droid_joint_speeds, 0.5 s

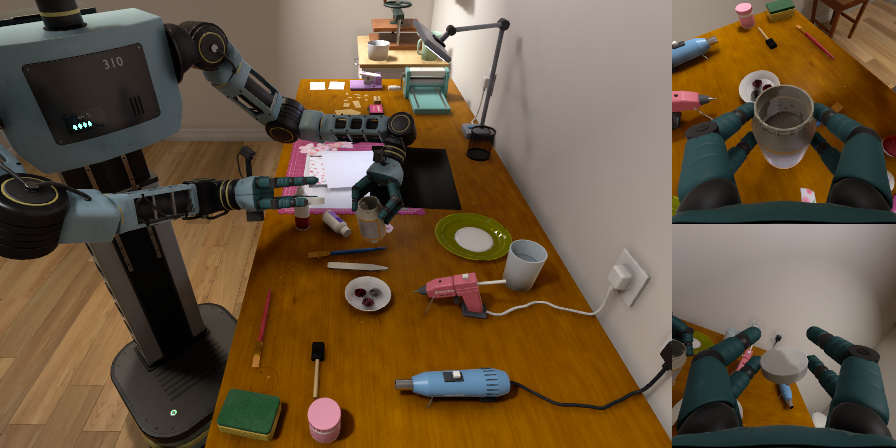R joints 72 -3 -116 96 142 78 -5, 448 203 292, 81 56 18, 42 -76 49, 47, tips 19 -32 131, 19 31 131, -19 32 131, -19 -32 131. L joints 6 37 24 75 81 -102 -6, 435 406 131, 24 -73 -64, -96 -26 -6, 53, tips 19 34 130, 19 -35 131, -19 -37 131, -19 36 131. Torso joints 744. Camera 949 -197 711, -57 54 -61, 69 72 -1

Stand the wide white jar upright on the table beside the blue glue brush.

[0.00, 0.00, 0.00, 0.00, 0.00, 0.00, 0.00, 0.58, 0.000, 0.000, 0.000, 0.000, 0.000, 0.000, 0.000, 0.000, 0.000, 0.000, 0.000, 0.000, -0.24, 0.13, -0.54, 0.28, 0.56, 0.09, -0.08, 0.66, 0.000, 0.000, 0.000, 0.000, 0.000, 0.000, 0.000, 0.000, 0.000, 0.000, 0.000, 0.000, 0.000]
